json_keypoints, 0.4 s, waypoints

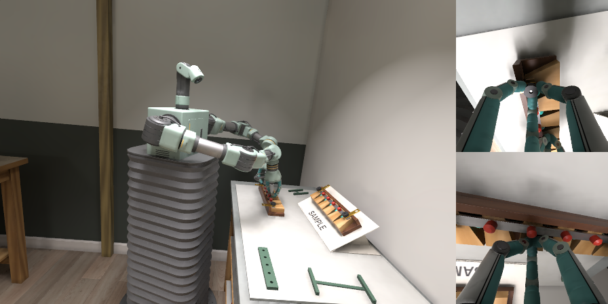R 460 258 61, 13 15 -98, -4 99 15, 0, tips 0 -5 145, 4 4 146, -5 3 146. L 382 408 69, 0 0 -100, 74 67 0, 18, tips 0 16 146, 15 -10 146, -15 -7 146. Base. Camera 613 -1028 547, -31 93 -21, 94 34 9
{"right": {"points": [443.9, 239.5, 178.5, 460.4, 247.9, 59.5, 459.6, 267.7, 62.4], "thumb": [0.0, -4.7, 144.7], "index": [4.4, 3.9, 145.5], "middle": [-5.5, 3.3, 146.5]}, "left": {"points": [381.5, 408.2, 189.1, 395.8, 421.0, 69.1, 367.4, 395.4, 69.1], "thumb": [0.0, 16.3, 146.0], "index": [15.4, -10.3, 146.3], "middle": [-14.7, -7.2, 146.0]}, "base": [0.0, 0.0, 0.000]}

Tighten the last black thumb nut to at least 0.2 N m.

{"right": {"points": [444.4, 239.4, 169.1, 461.3, 226.5, 47.0, 458.8, 288.0, 56.0], "thumb": [0.0, 21.0, 126.1], "index": [-28.4, -17.0, 113.7], "middle": [28.8, -16.3, 113.2]}, "left": {"points": [381.5, 408.2, 189.5, 392.5, 403.6, 69.5, 370.5, 412.5, 69.5], "thumb": [0.0, -1.4, 137.0], "index": [-7.3, 6.5, 131.3], "middle": [10.3, 2.8, 131.0]}}
